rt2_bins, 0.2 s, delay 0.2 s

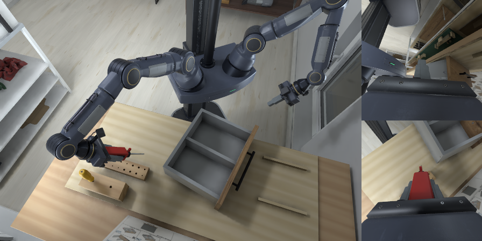R 383 -593 209, -3 53 -85, 96 24 11, 42. L 350 173 107, -15 -65 -74, 97 -23 0, 0. Base. Camera 765 -458 988, -48 17 -86, 36 93 -2

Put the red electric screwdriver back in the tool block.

0 137 118 136 108 119 145 181 128 128 128 128 128 128 255 128 128 128
